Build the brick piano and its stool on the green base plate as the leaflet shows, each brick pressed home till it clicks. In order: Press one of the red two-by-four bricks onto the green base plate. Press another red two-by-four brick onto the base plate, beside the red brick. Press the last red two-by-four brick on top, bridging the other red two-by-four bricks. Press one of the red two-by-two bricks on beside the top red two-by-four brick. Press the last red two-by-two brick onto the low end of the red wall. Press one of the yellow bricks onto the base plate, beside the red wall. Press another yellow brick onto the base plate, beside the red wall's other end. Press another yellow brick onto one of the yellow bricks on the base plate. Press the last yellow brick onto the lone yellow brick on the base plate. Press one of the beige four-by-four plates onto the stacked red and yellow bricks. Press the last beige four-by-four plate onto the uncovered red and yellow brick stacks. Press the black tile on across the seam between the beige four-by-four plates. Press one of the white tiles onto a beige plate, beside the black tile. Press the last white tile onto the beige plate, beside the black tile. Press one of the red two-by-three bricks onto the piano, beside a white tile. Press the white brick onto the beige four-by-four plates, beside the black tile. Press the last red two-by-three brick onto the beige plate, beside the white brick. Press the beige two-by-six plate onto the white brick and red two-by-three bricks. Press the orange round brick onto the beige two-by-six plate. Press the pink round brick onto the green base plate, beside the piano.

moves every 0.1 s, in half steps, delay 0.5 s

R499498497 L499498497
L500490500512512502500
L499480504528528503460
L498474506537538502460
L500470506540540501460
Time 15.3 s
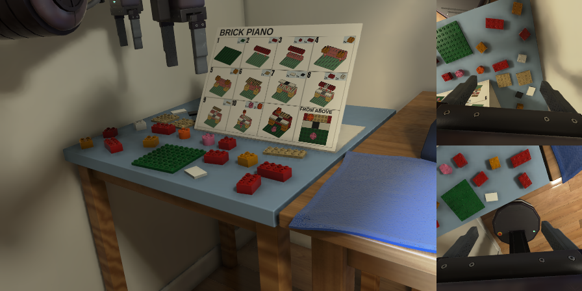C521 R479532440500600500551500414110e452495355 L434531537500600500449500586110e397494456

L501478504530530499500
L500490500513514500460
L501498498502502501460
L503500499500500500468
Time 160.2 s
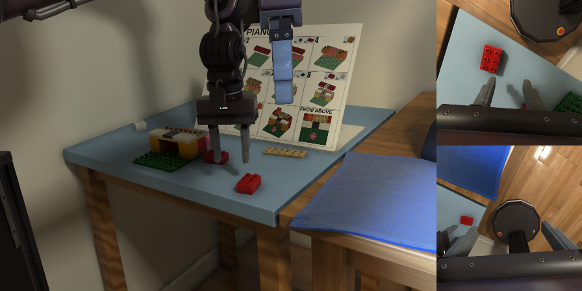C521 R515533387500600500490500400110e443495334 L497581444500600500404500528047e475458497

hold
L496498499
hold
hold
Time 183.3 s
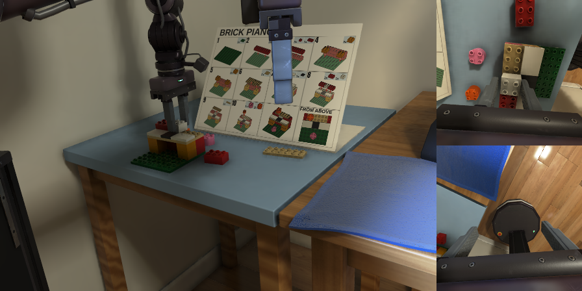C521 R515533387500600500490500400110e443495334 L464576494500600500443500418037e455433512

L498500499
hold
hold
hold
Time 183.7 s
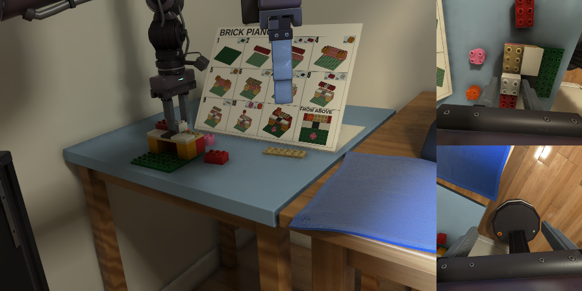C521 R515533387500600500490500400110e443495334 L465576494500600500443500418040e455433512

L498498499
L498494499
L499490497
L499492497
hold
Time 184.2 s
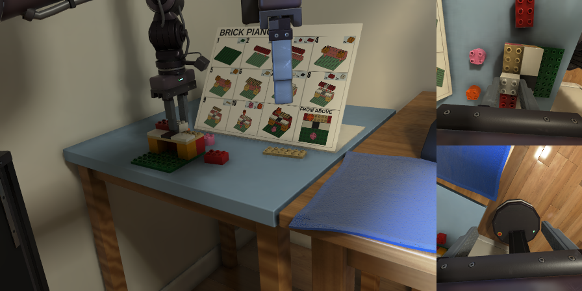C521 R515533387500600500490500400110e443495334 L465576494500600500443500418031e455433512

hold
L497500497
L497502497500498500500
L496502499
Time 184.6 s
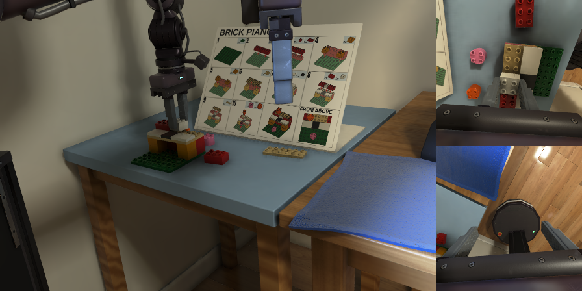C521 R515533387500600500490500400110e443495334 L465574494500600500443500418031e455432513

L496502499
L497504497
L497508497
L498512499
L498520499
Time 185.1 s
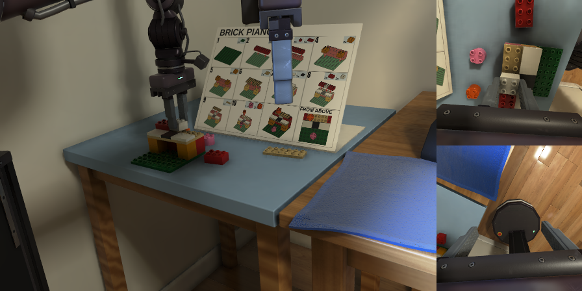C521 R515533387500600500490500400110e443495334 L465575494500600500443500418031e455432513

L498526499
L498532499
hold
hold
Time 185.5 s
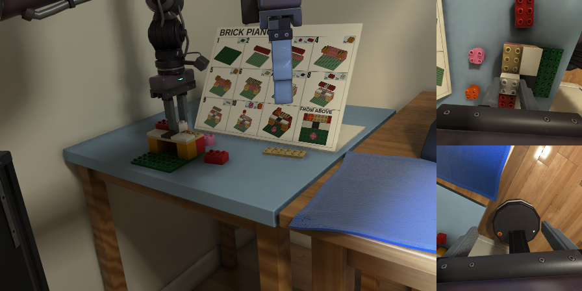C521 R515533387500600500490500400110e443495334 L464575493499600500443500418031e455433512

R499500502 L499502502500500500500
hold
hold
hold
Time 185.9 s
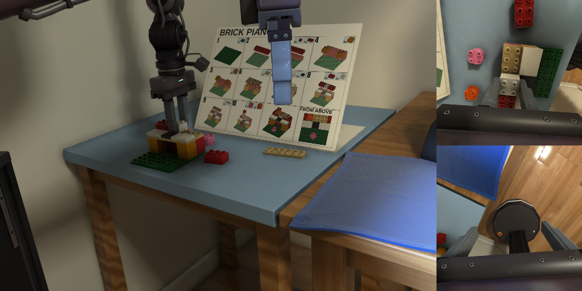C521 R515533386500600500490500400110e443495334 L464576493499600499443498418031e456434512

R496498494
hold
hold
L498498499501500498510
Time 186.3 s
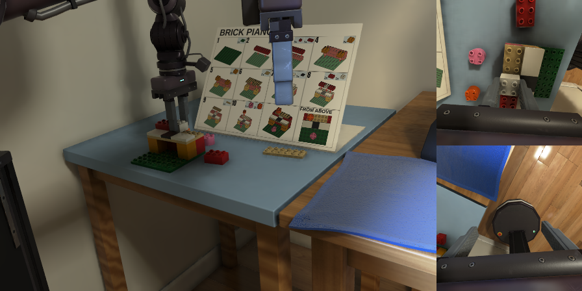C521 R515533387500600500490500400110e443495334 L465576494499600499443498418031e455433512

L498498499501500498506
hold
hold
hold
